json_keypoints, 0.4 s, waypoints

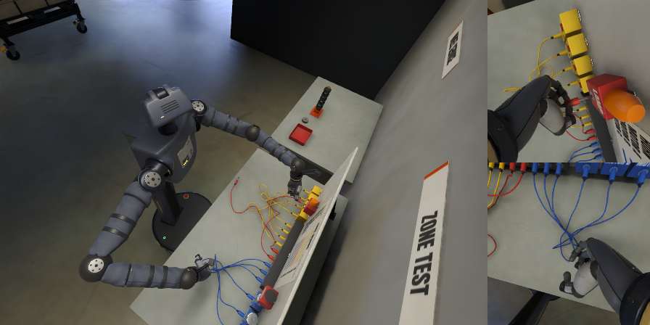R 356 -373 141, -38 67 -64, 68 -27 -68, 13, tips 17 27 106, 17 67 108, 6 43 74, -10 40 66, -21 39 60. L 723 51 212, 21 -80 -57, -14 -60 79, 3, tips 17 -34 106, 18 -59 108, 7 -45 63, -10 -43 56, -22 -42 51. Base. Camera 490 -572 1311, -9 57 -82, 95 30 11
{"right": {"points": [401.3, -453.3, 218.5, 344.2, -369.0, 152.9, 367.0, -377.9, 130.1], "thumb": [16.9, 26.7, 106.1], "index": [17.2, 67.2, 107.7], "middle": [6.4, 43.2, 74.0], "ring": [-9.6, 40.0, 66.3], "little": [-21.3, 38.6, 59.9]}, "left": {"points": [697.9, 146.1, 280.1, 721.1, 43.8, 220.8, 724.4, 57.6, 202.7], "thumb": [16.9, -33.9, 105.7], "index": [18.2, -58.6, 107.9], "middle": [6.5, -45.1, 62.8], "ring": [-10.3, -42.9, 55.7], "little": [-21.8, -41.7, 50.5]}, "base": [0.0, 0.0, 0.000]}

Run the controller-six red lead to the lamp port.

{"right": {"points": [401.0, -452.4, 219.0, 343.8, -368.0, 153.4, 366.8, -376.9, 130.6], "thumb": [16.9, 26.8, 106.0], "index": [17.1, 67.1, 107.6], "middle": [6.3, 43.2, 74.2], "ring": [-9.7, 40.0, 65.6], "little": [-21.1, 38.6, 60.0]}, "left": {"points": [700.9, 144.3, 281.0, 724.7, 42.9, 220.5, 727.6, 55.0, 204.8], "thumb": [18.6, -42.8, 100.7], "index": [20.0, -47.5, 102.2], "middle": [6.6, -43.9, 63.7], "ring": [-10.5, -43.2, 55.6], "little": [-21.2, -41.3, 50.9]}, "base": [0.0, 0.0, 0.001]}
